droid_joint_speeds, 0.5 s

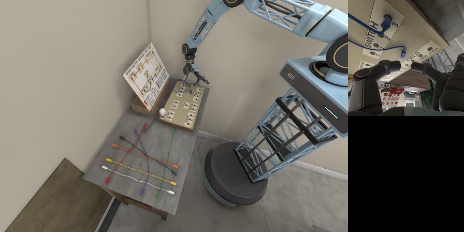R joints 61 79 -2 75 13 53 107, 388 -537 900, -7 44 -90, -100 -2 6, 23, tips 0 -24 158, 30 125 157, 0 22 160, -30 124 157. Torso joints 844. Base. Camera 820 333 1732, -20 -58 -79, -96 26 6

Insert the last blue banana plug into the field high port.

[0.03, 0.08, 0.01, -0.02, 0.12, -0.08, 0.11, 0.85, 0.000, 0.000, 0.000, 0.000, 0.000, 0.000, 0.000, 0.000, 0.000, 0.000, 0.000, 0.000, 0.000, 0.000, 0.000, 0.000]
